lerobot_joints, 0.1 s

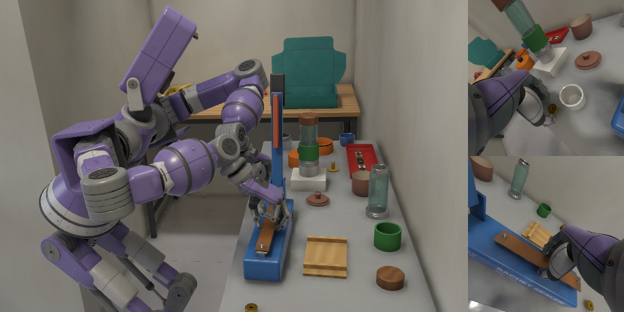R joints 134 56 -94 120 64 -72 62, 537 -165 84, 0 -1 -100, 99 11 0, 27, tips 15 25 124, 24 67 125, 6 67 125, -10 39 58. L joints 147 26 -114 125 87 -103 160, 433 126 45, 0 0 -100, -40 -92 0, 42, tips 15 -18 125, 24 -75 125, 7 -75 125, -10 -41 66. Torso joints 297. Base. Camera 828 -1176 682, -32 87 -37, 95 32 -6
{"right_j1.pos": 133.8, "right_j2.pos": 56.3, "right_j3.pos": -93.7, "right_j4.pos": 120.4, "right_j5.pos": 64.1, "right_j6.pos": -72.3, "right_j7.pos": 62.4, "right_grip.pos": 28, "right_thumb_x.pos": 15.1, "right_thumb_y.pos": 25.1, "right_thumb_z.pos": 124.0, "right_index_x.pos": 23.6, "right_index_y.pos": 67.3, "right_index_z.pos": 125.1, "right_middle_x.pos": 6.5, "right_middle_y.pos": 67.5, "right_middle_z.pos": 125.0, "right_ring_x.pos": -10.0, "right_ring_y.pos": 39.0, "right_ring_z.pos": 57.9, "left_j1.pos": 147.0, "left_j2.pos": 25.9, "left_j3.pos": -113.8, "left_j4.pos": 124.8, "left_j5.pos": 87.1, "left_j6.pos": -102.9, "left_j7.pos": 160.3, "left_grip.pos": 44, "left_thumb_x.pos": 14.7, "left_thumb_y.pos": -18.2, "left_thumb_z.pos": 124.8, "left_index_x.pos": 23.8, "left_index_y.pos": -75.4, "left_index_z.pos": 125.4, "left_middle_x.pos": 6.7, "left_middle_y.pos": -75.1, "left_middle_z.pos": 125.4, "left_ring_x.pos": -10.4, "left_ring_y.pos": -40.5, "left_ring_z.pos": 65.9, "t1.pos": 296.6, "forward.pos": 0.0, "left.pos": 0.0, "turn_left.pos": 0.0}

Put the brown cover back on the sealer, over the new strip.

{"right_j1.pos": 133.7, "right_j2.pos": 56.3, "right_j3.pos": -93.7, "right_j4.pos": 120.4, "right_j5.pos": 64.0, "right_j6.pos": -72.2, "right_j7.pos": 62.5, "right_grip.pos": 28, "right_thumb_x.pos": 15.2, "right_thumb_y.pos": 24.0, "right_thumb_z.pos": 124.0, "right_index_x.pos": 23.6, "right_index_y.pos": 67.3, "right_index_z.pos": 125.1, "right_middle_x.pos": 6.5, "right_middle_y.pos": 67.5, "right_middle_z.pos": 125.0, "right_ring_x.pos": -10.0, "right_ring_y.pos": 38.9, "right_ring_z.pos": 57.9, "left_j1.pos": 147.0, "left_j2.pos": 25.9, "left_j3.pos": -113.8, "left_j4.pos": 124.8, "left_j5.pos": 87.1, "left_j6.pos": -102.9, "left_j7.pos": 160.3, "left_grip.pos": 44, "left_thumb_x.pos": 14.5, "left_thumb_y.pos": -18.3, "left_thumb_z.pos": 124.8, "left_index_x.pos": 23.8, "left_index_y.pos": -75.6, "left_index_z.pos": 125.4, "left_middle_x.pos": 6.7, "left_middle_y.pos": -75.1, "left_middle_z.pos": 125.3, "left_ring_x.pos": -10.4, "left_ring_y.pos": -40.5, "left_ring_z.pos": 66.0, "t1.pos": 296.7, "forward.pos": 0.0, "left.pos": -0.1, "turn_left.pos": 0.0}
